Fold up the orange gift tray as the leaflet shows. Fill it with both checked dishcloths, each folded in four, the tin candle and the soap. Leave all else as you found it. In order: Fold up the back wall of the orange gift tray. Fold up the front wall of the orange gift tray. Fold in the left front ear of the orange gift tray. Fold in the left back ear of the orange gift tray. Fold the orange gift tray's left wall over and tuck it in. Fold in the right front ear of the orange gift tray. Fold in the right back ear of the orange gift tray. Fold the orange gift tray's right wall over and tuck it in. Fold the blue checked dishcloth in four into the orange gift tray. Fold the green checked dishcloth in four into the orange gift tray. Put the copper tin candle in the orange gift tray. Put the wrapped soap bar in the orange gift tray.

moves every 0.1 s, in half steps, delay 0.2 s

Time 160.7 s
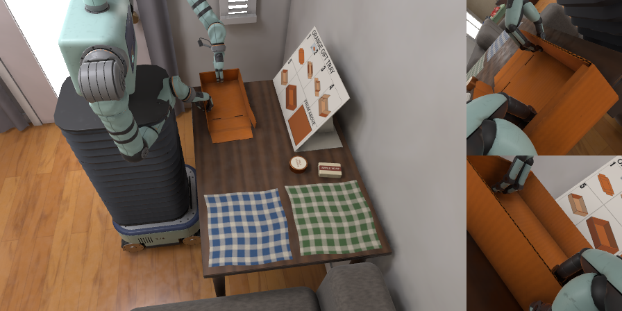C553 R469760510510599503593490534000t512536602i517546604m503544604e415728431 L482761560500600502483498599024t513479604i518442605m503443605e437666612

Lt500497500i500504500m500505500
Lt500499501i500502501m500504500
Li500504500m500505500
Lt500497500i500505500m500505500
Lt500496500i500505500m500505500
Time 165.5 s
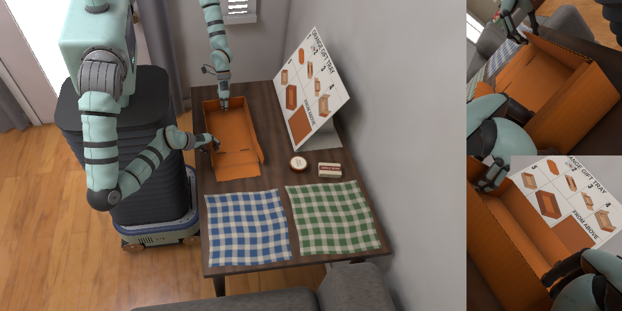C553 R476755452525596512587473540021t512524604i517559605m501556605e409707375 L488761515500600500483500599003t513469604i517453605m504453605e467664583

R504488473510490483500t500497500i500501500m501501500e479474479
R504490478509490480500t500493500i500506500m501506500e471484491
R507490481509490480500t500498500i500501500m501502500
R518490486508484482500t500493500i500507500m500507500
R529492489510478483500t501498500i500501500m500502500
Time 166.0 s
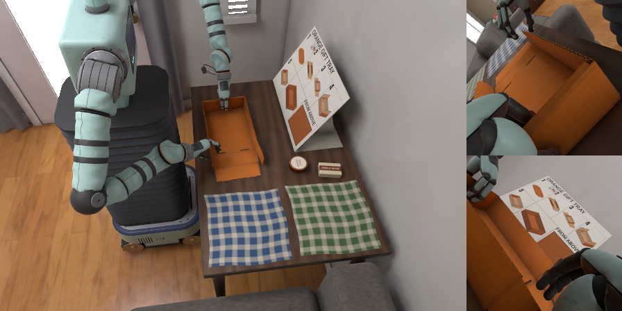C553 R478752446537590522578456544034t512517604i517564606m503562605e402699369 L488761515500600500483500599003t513469604i517453605m504453605e467664583

R538494498509472486500t501494500i500504500m500506500
R540496508506468492500
R536496517504464497500t500496500m500503500
R528496524503464499500t500497500
R521496530500464500500
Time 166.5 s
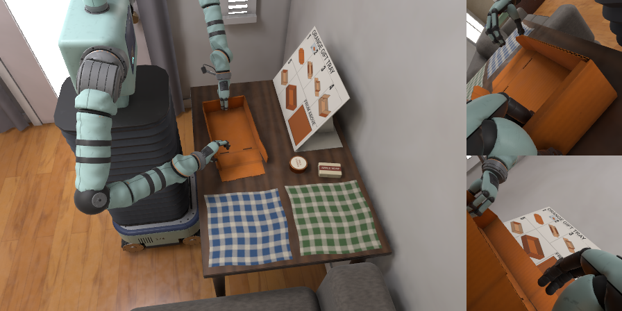C553 R487751445541582540558443558049t513509604i517570606m503570605e405700369 L488761515500600500483500599003t513469604i517453605m504453605e467664584

R516496532500464500500t499500500
R512496532500464500500
R509496533499464502500t500502500
R504496533499466502500t501503500
R498498532500466500500
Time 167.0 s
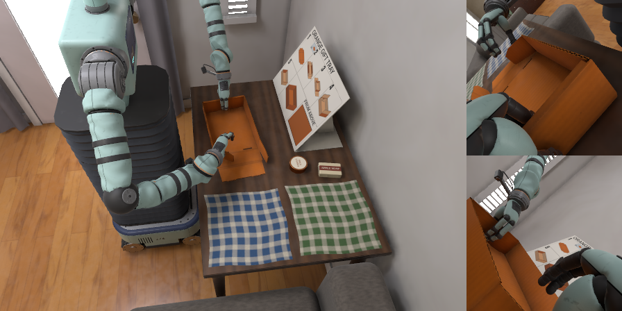C553 R492751454525582552535442574052t512505604i517571606m503570605e424698368 L488761515499600500483500599003t514469604i517453605m504453605e467664583

R495496531500466500500t501503500
R492496532500468500500t501503500
R490496531500468500500t501503500
R488496530500470500500
R485496528499472502500t501503500
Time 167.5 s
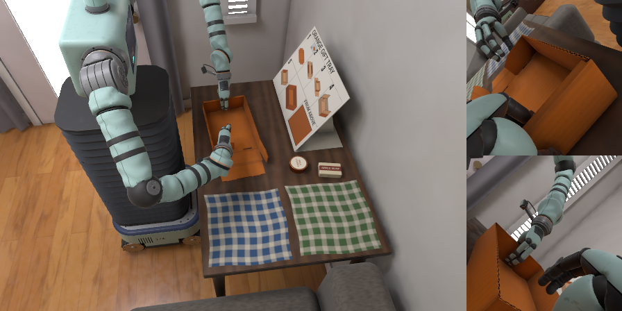C553 R491751462508582557510442581051t512507604i517571606m503570605e439697372 L488761515499600500483500599003t514469604i517453605m504453605e467663583

R481496526499472502500
R476498524500474500500
R471498524500478500500
R468498522500482500500e509506513
R467496520500486500500e505506509
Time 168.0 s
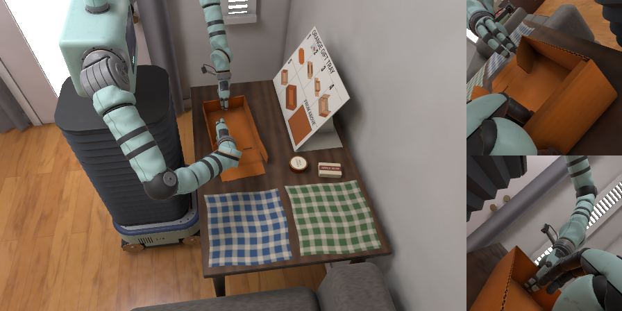C553 R485751469493582557489442581049t513509604i517571606m503570605e449696377 L488761515499600500483500599003t514469604i517453605m504453605e467663583

R479496512500492500500e504502506
Rt501500501e503502504
hold
R497498501
hold
Rt500499500
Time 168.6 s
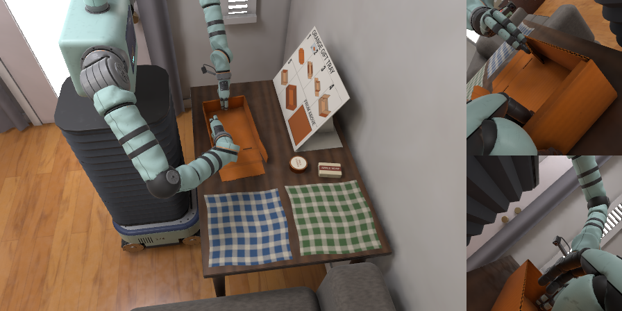C553 R480751472488582556482442580049t513509605i517571606m503570605e451697379 L488761515499600500483500599003t514469604i517453605m504453605e467663583

hold
R498498504t500499499 Lt502473485i499518491m500511494
hold
hold
Li497515493m499512494
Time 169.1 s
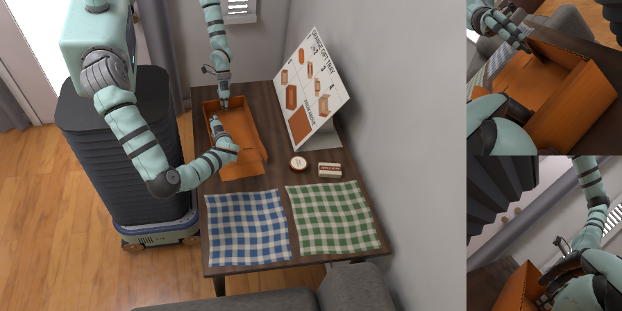C553 R480751472488582556482442580049t513508605i517571606m503570605e451697379 L488761515499600500483500599003t514469604i518453605m505453605e467663583

hold
R505498498
R521498492 Lt503473486i501520490m500511494
R531498486500498500500
R531498481
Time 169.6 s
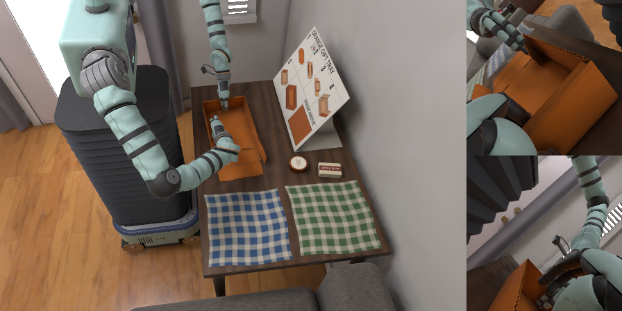C553 R481751472488582556482442580050t513508604i517571606m503570605e451697380 L487761515499600500483500599003t512469603i514453605m504453605e467664583

R527496475 Li499517492
R521492465498502499500 Li498515493
R519490460498504499500
R520488461500506500500 Li499517492
R525486465500506500500
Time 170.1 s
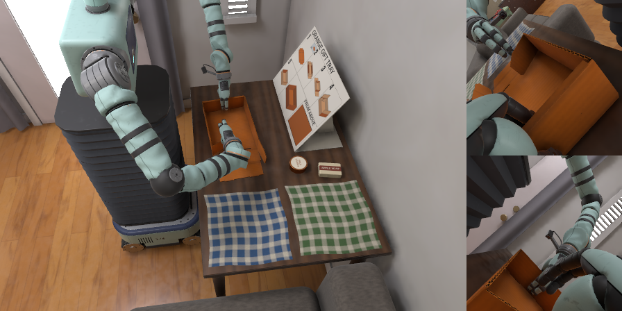C553 R489750465488582556482443580050t513508604i517571606m503570605e453695380 L488761515500600500483500599003t513469603i518453605m504453604e467663583

R535482472500506500500 Li498516493
R543480478500506500500
R550482483500506500500
R553484485500506500500
R553486485498508499500
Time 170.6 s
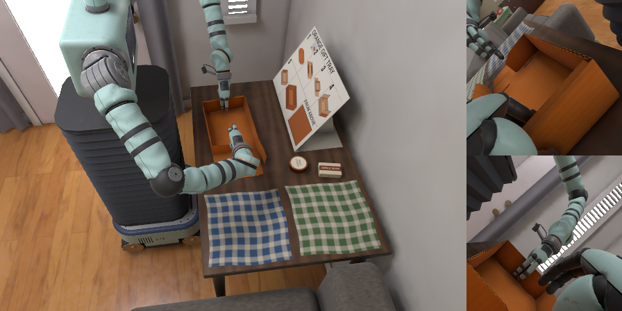C553 R499746456491582557487442581050t513508604i517571606m503570605e454692377 L488761515500600500483500599003t514469603i519453605m504453604e467663583

R555488486498508499500
R556490489500508500500
R559492497500508500500
R562494505499508497500
R559500514498508499500
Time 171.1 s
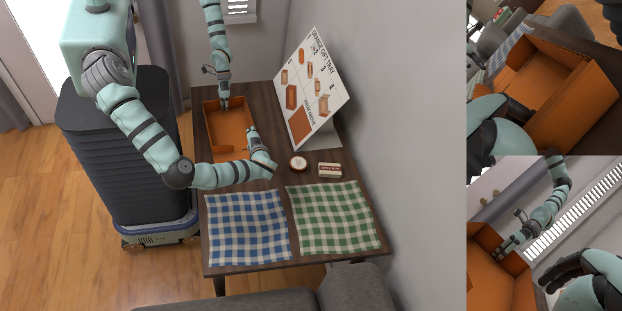C553 R515744453494582557493442581050t513508604i517571606m503570605e461690382 L488761515500600500483500599003t514469603i519453605m504453604e467663583

R558504523498508499500
R543516522498508499500
R515532509
R486534498
R461518489499500497500
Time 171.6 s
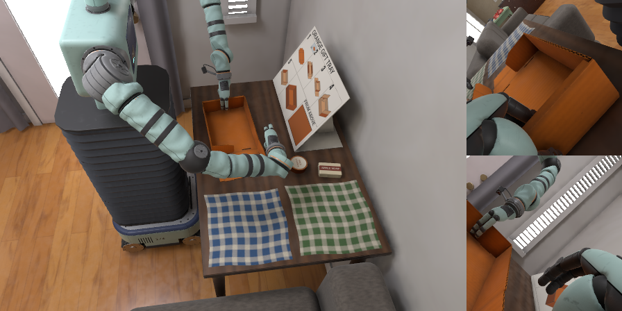C553 R529746456497582557497442582050t513508604i517571606m503570605e471691395 L488761515499600500483500599003t514469603i519453605m504453604e467663583

R442504486
R435498492500498500500
R437496504
R443496518502502501500
R453498531
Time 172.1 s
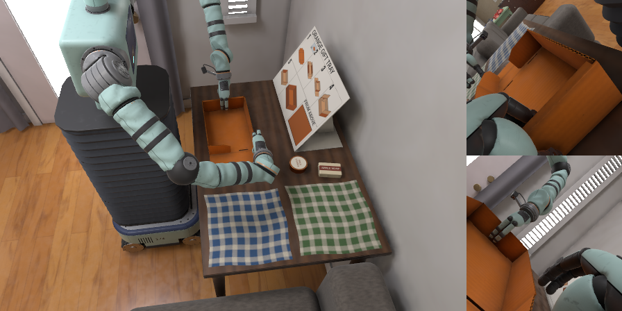C553 R519751454498582557497443582050t512508604i517571606m503570605e463694388 L488761515499600500483500599004t514469603i519454605m504453604e467663583

R461498541500504500500 Lt504473486i497514493m500513493
R474496547500506500500t501501501
R483496550502508501500 Lt506473486i499515492m499515492
R494498550502510501500 Li502518490
R502498547500512500500 Lt508472486i502517491m498510496
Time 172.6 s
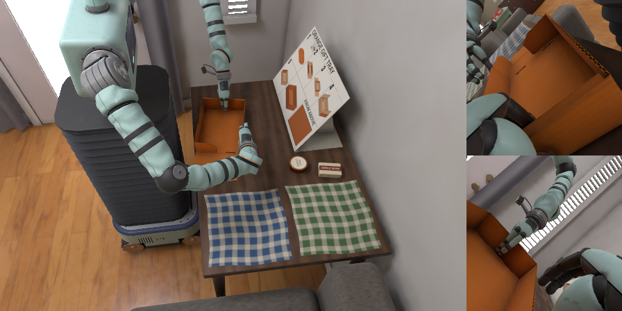C553 R507751464501582557501443582050t512507604i517571606m503570605e456696383 L488761515499600500484500599004t510470603i514455604m506452604e467664584

R508496544500512500500 L497500501
R514496535500512500500 Lt508471486
R519496531501512498500 Lm499512494
R523496526499510497500
R519498520500508500500t500500499
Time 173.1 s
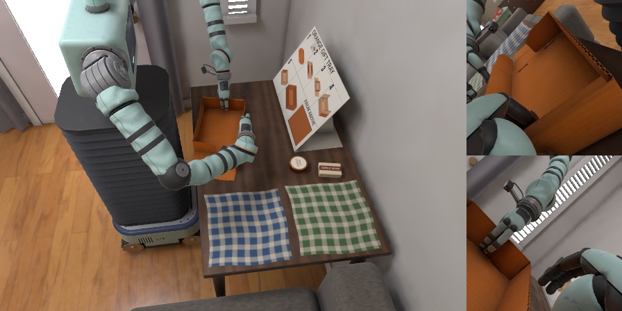C553 R509751475505582557509443581049t513508605i517571606m503570605e457699387 L488761515499600500484500599004t510470603i517456604m504452605e467664583

R509498509
hold
Rt500499500
hold
R490498493 Lt510471486m503513493
R478498481
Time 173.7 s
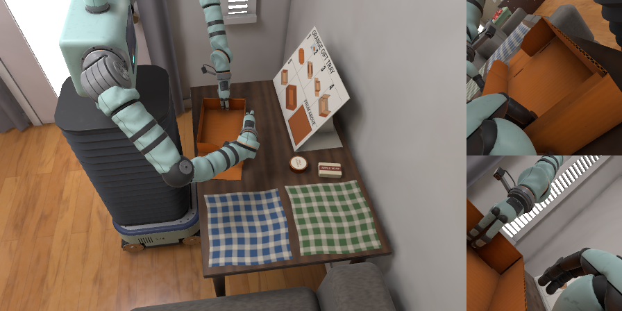C553 R513751479509582557513442581049t513509604i517571606m503570605e459701390 L488761515499600500484500599004t510471603i517456604m501452605e467664583

R472496469
R477496460 Lm498511494
R483496450
R493492444
R497492441e475492473 Li499517491m501513493
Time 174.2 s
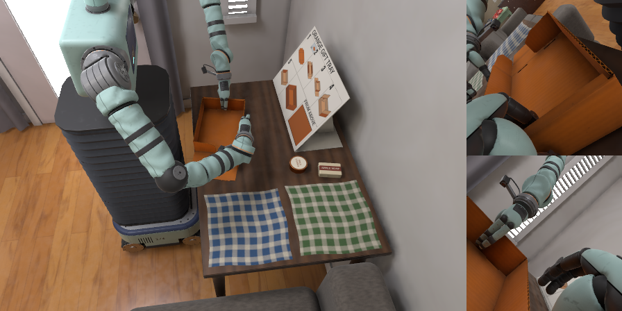C553 R509751473509582557513442581050t512508604i517571606m503570605e454699384 L488761515499600500484500599004t511470604i517456604m506453605e467664583

R494496438503502499500
R488498435505502498500
R480500433507502499500 Lt509472486m497511495
R478500434507502499500
R478500434505502498500
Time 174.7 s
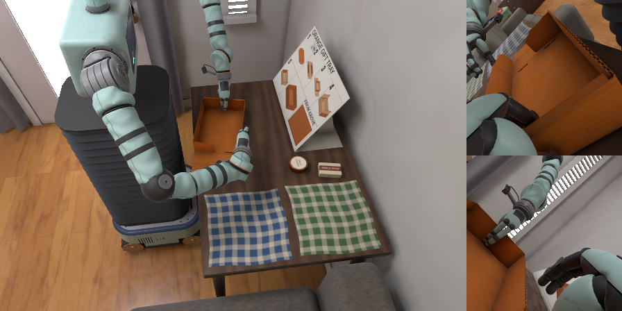C553 R507750456510581558514441579050t513508604i517571606m503570605e446697376 L488761515499600500484500599004t512470604i518456604m508453604e467664583

R482502434504504500500 Lt510472486i498518490m498512493
R488504435507504499500
R495504436507504499500 Lm500514493
R497504439508508497500
R500506443510510498500 Lm503514493
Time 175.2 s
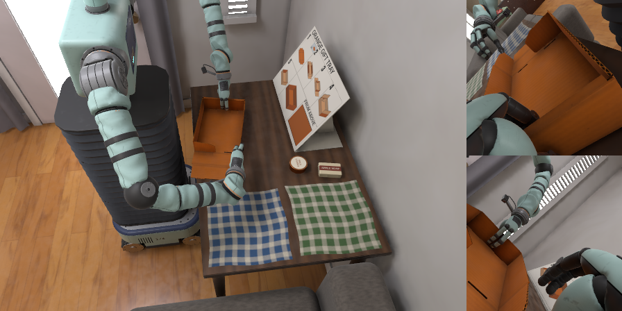C553 R502751437513577563515436575050t513508604i517571606m503570605e437695370 L488761515499600500484500599004t511470604i518456604m502452605e467664583

R499508449510508498500
R500512458510508498500
R501522465508508497500 Lt507471486i498519490m504513492
R499520478505506498500
R499508493503502499500 Lt504471485
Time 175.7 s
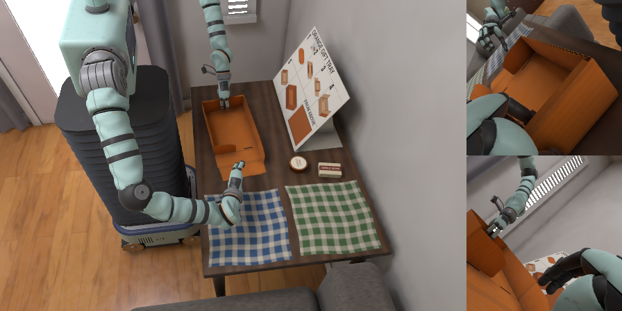C553 R503753422519570568519429568050t513508604i517571606m503570605e434697370 L488761515499600500484500599003t516471604i518455604m501456604e467664583

R498500499
hold
Lt503471486
hold
L497504501
L497506501
R499496502 Lt502472486i499519489m502511493
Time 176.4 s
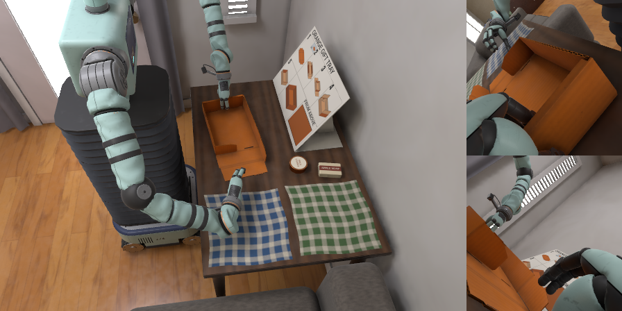C553 R503756418522568570520427565050t513508604i517571606m503570605e435699372 L488761515499600500484500599003t515471604i518455604m502456604e467664583

L499506502
Lm501510494
L496506503i500518491m499505498
Li500517491m498502499
hold
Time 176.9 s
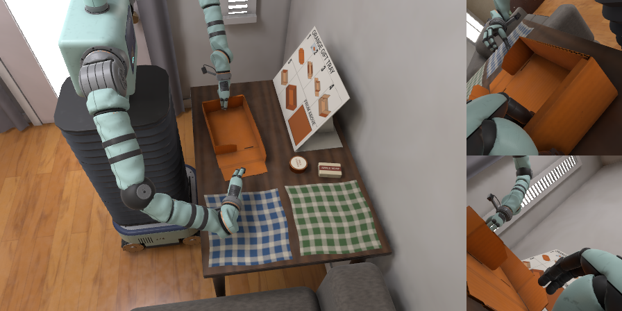C553 R503756418522568570520427565050t513508604i517571606m503570605e435699372 L488762515499600500483500599003t515472604i517456604m507456603e467664583

R506496505 Lm499506497
R522492510497496501500 L499508502t502472487m500508495
R534490516495494502500
R542490519493494501500
R542488524493492501500 Lm499506497
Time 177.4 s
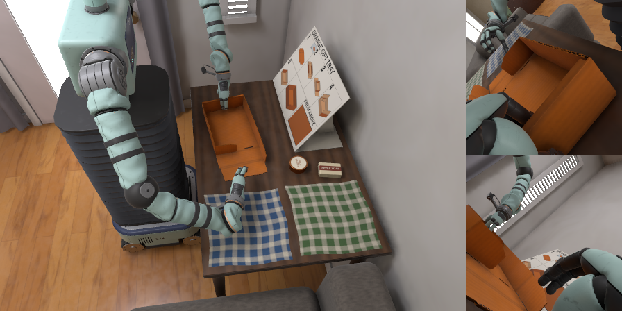C553 R506756420520569569519428566050t513508604i517571606m503570605e437699373 L487762515499600500483500599003t514471604i516455604m505455603e467664584

R543488527492492503500
R544490529490492502500
R547488533491492500500 Lt501472487m500508496
R546488535490490502500
R544490538490490502500
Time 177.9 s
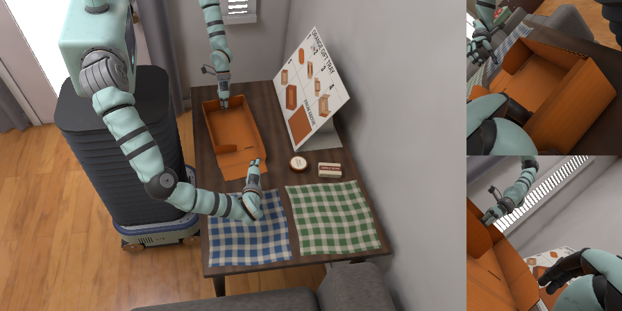C553 R516754426514574566516432572050t513508604i517571606m503570605e450698379 L487762515499600500483500599003t514471604i516455604m504455603e467664584

R545492541488492501500
R545492545488494501500 Lm500507497
R542492548488496501500
R536492550488496501500 L499506502
R526494549491496500500
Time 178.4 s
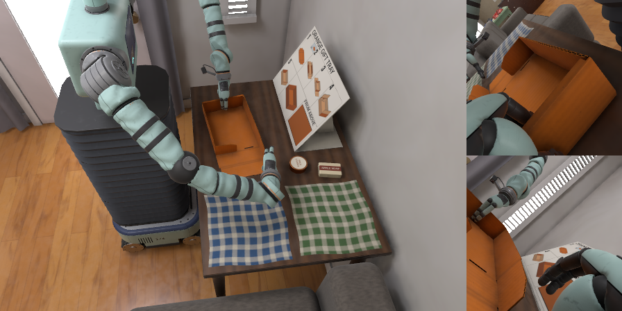C553 R530752438507580560510440579050t513508604i517571606m503570605e464695390 L488762515499600500483500599003t514471604i516455604m505455604e467664583

R510496549491496500500
R500496547
R494496546 Lt500473487m499506497
R489498543498500499500
R488498541
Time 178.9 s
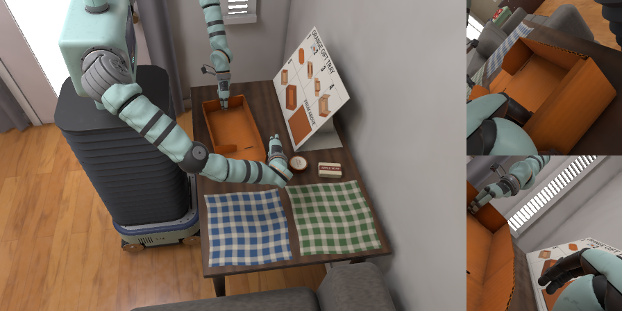C553 R534751451505584554508446584050t513508604i517571606m503570605e470694397 L488762515499600500483500599003t514471604i516455604m505455604e467664583

R489498528 Lm500508496
R494498513
hold
R500498500499500502500
hold
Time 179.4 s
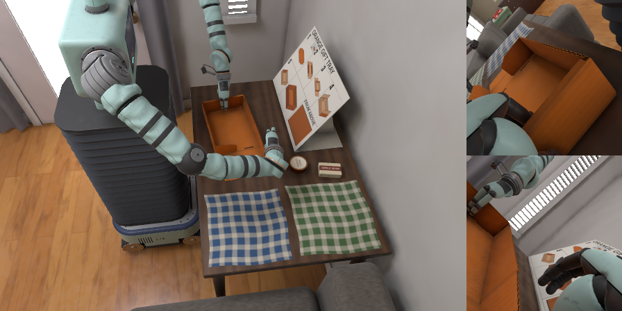C553 R532752458505585553508447584050t513508604i517571606m503570605e469695397 L487762515499600500483500599003t514471604i516455604m504455604e467664583

hold
R490496493507500499500
R482494487514498498500 Lt499473488i500519490m500507497
R475496488512496497500
R470498493507494499500
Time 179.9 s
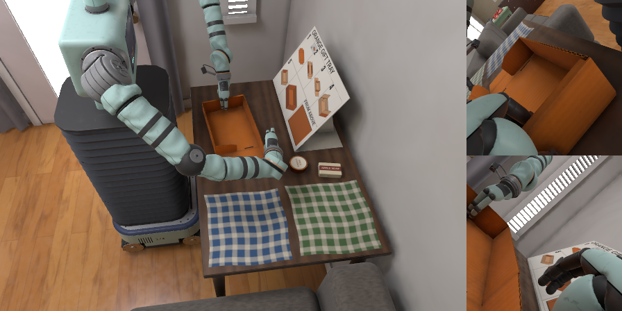C553 R531751457505583556508444582050t513508604i517571606m503570605e468696396 L487762515499600500483500599003t514471604i516455604m504455604e467664583

R464498497504494502500 Li499520489
R463498498502494501500
R461498504500494500500
R460498510500494500500
R461498517
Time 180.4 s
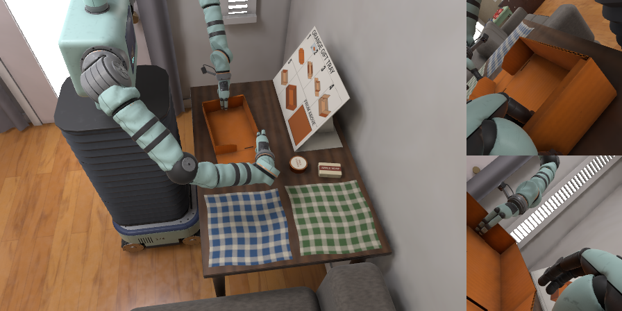C553 R522751455503580560503440580050t512508604i517571606m503570605e463697391 L488762515499600500483500599003t514471604i517455604m505455604e467664583

R464498525
R468498531
R471498535
R480498539500502500500
R489498543500504500500
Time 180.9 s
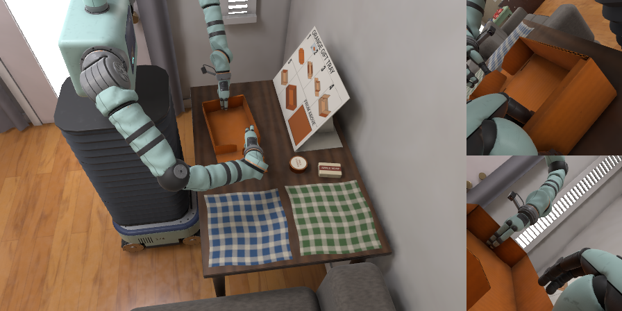C553 R512751461502580560502440580050t512508604i517571606m503570605e457699386 L488762515499600500483500599003t514471604i517455604m505455604e467664583

R495498544502506501500t501501500
R498498543502506501500t501501500
R502498538500506500500e498516519
R505496536500508500500
R509496533500508500500
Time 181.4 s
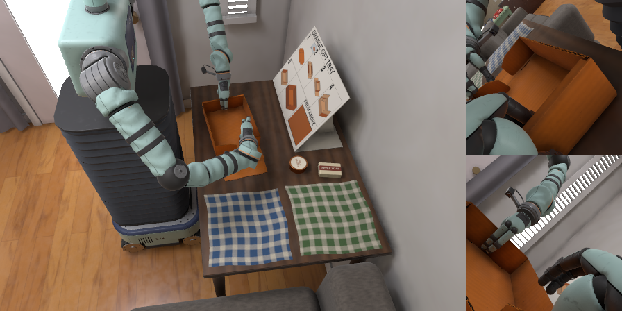C553 R510751472504580560505440580050t513508604i517571606m503570605e456701388 L488762515499600500483500599003t514471604i517455604m505455604e467664583

R516498527500508500500
R519498525500508500500
R519498520500506500500
R512498512
hold
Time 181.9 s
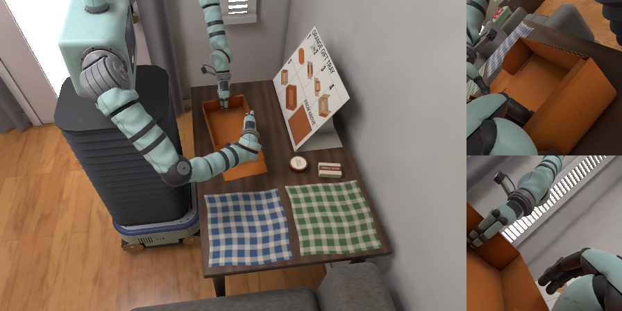C553 R514751480508580560511440579050t513508604i517571606m503570605e457704393 L488762515499600500483500599003t514471604i517455604m505455604e467664583

Rt500502500
hold
Rt499502500
Rt499501500
hold
R502498501
hold
